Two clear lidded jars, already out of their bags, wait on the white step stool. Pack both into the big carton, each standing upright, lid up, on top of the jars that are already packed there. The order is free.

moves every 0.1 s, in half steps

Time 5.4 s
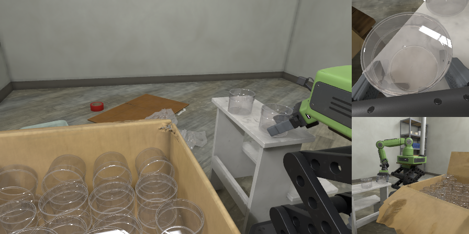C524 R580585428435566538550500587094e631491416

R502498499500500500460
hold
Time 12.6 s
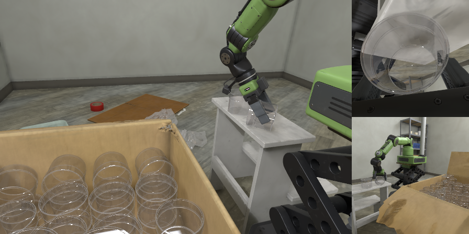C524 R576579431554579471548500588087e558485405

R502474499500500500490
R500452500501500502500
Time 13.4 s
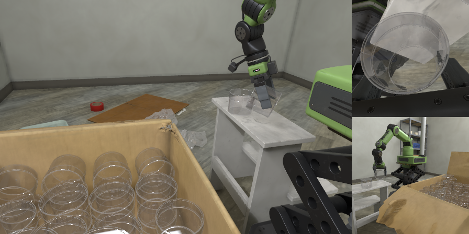C524 R575566431535592482547499588087e561459404

R500484500517502536500
R502484499520502537500
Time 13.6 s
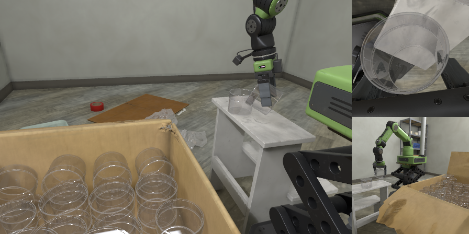C524 R575565431522597488548500588087e565453404

R504486499519500536500
R505488496519500536500
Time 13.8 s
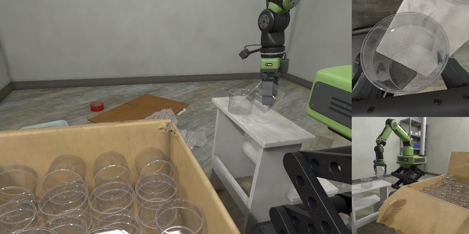C524 R575564431510599495548500588087e570447404

R507492495519502536500
R507492495519502536500
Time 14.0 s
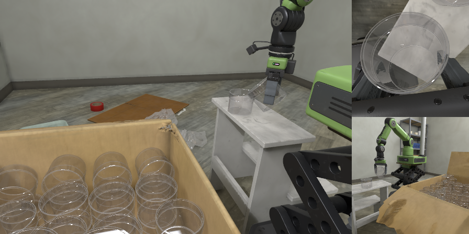C524 R575563431498600502549499587087e575444405

R507494495517500536500
R507496495517500536500
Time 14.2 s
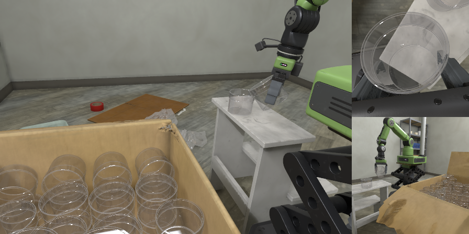C524 R576563430486599508549500587087e581443407

R509498495520500537500
R509498495520500537500
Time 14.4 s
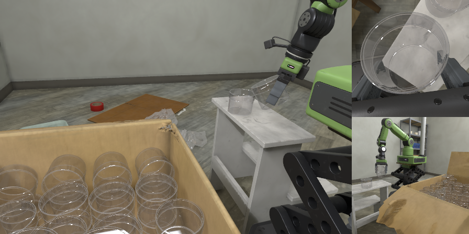C524 R576563430473595515549500587087e589444410

R509498495519502536500
R509496495519502536500
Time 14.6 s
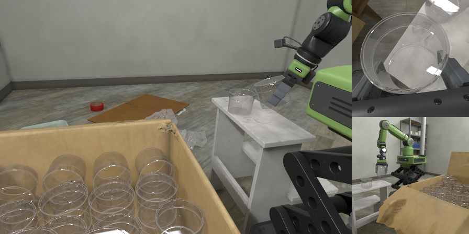C524 R577563430462590522549500587087e598447413

R509496495519500536500
R509496495520500537500
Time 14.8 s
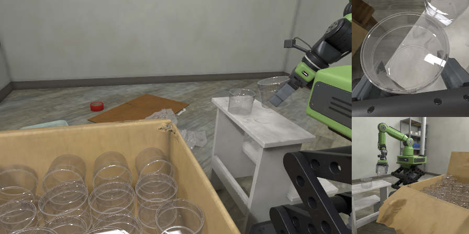C524 R578562429452583528550500587087e609452416

R509496495520500537500
R509494495519500536500
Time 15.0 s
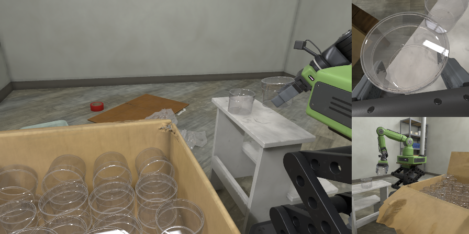C524 R579562429442574534550500587087e622460417

R507494495513500523500
hold
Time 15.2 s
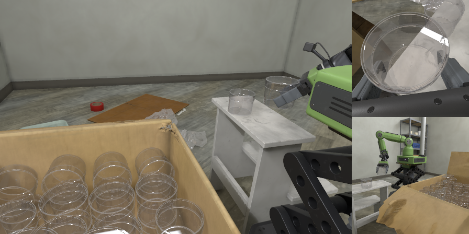C524 R580562428436566538550500586087e631466416

hold
hold
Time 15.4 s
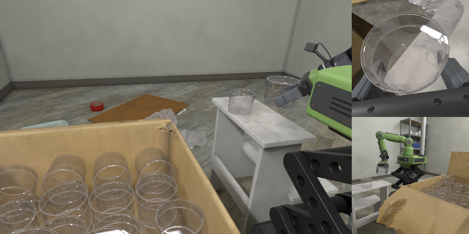C524 R580562428435566538550500586087e632467416

R477498489500498500500
R452498479500494500500
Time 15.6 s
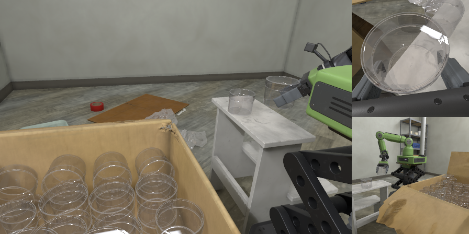C524 R578562428435566538550500587087e631467416

R421500471500490500500e438514518
R404500469500488500500e418514519
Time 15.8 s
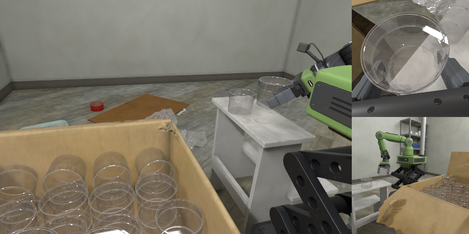C524 R571562425434566535547500588087e626468418

R390498467500488500500
R388498466500486500500
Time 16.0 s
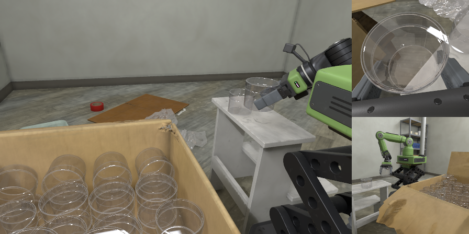C524 R560562422432566533543500590087e616469420

R384498468500486500500
R385498470500486500500
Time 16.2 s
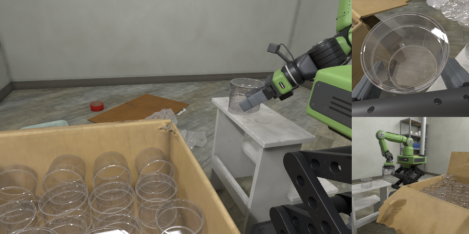C524 R548562419430566529538500592087e605469420

R385496470500486500500
R386496467500486500500
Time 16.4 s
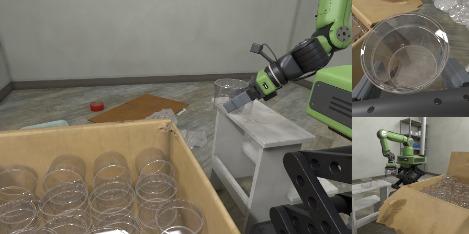C524 R536562416429566525534500594087e592468419

R386498463500486500500
R389498459502488499500
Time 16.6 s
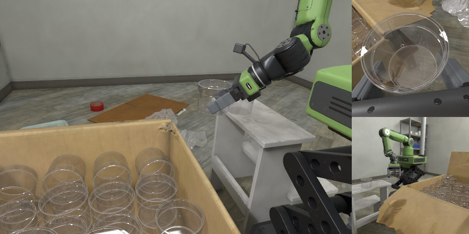C524 R524562413428566522529500596087e580466416

R393496452502488499500
R395496445500486500500e400486441
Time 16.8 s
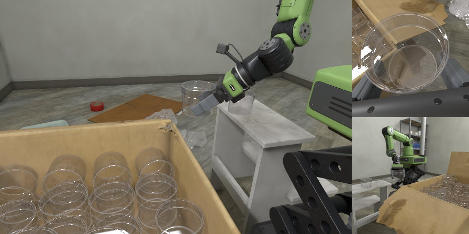C524 R513563408427566519525500597087e570464411

R398498437500486500500
R405498430500486500500
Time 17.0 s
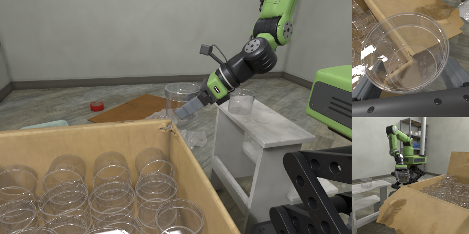C524 R502563402426566515520500598087e560463404

R412496421501488502500
R420496414500486500500
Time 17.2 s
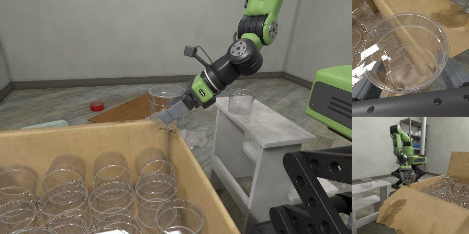C524 R492563395425566511515500599087e553463399

R428498407500486500500
R433498403500486500500
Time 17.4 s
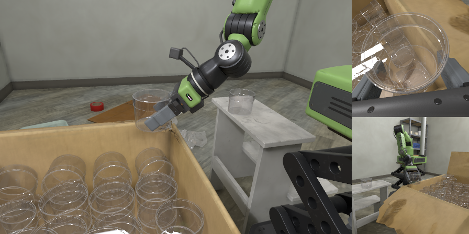C524 R484563385425566507510500600087e547463392

R435500398500488500500
R433502399502486499500e447512425
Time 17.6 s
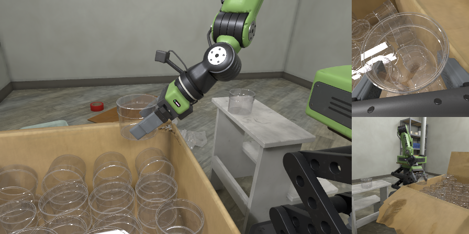C524 R477563375425566504505500600087e541464386

R429510404500486500500e453520428
R424518413500486500500
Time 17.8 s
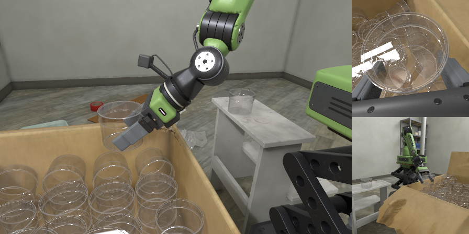C524 R469564365425566500500500600087e536466378

R419528423501488502500
R416536433501488502500
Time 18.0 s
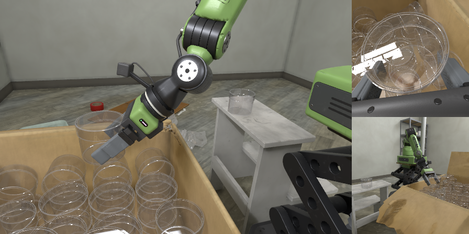C524 R461568357425566497496500600087e532471372

R419540446500490500500
R428540460500492500500
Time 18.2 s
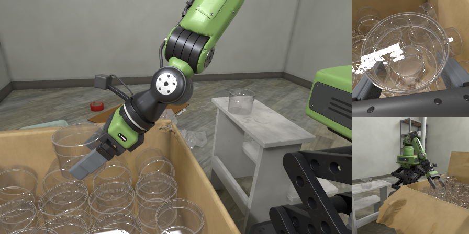C524 R452572352425566494492500600087e530479367

R445542471
R461544480
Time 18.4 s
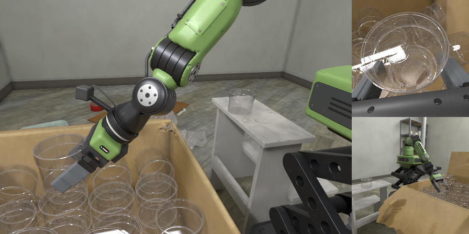C524 R445577348425566492490500600087e529486363

R480540490
R495530498
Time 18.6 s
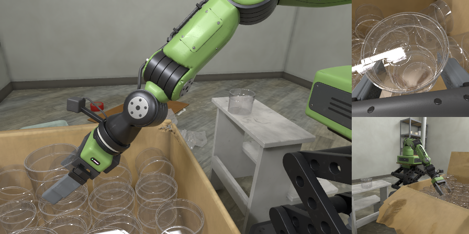C524 R443581347425566492490500600087e529493360

R503516501
hold
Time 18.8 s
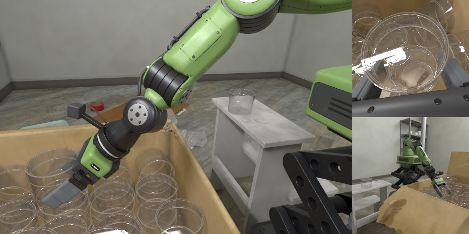C524 R443584347425566493490500600087e529496360

hold
hold
hold
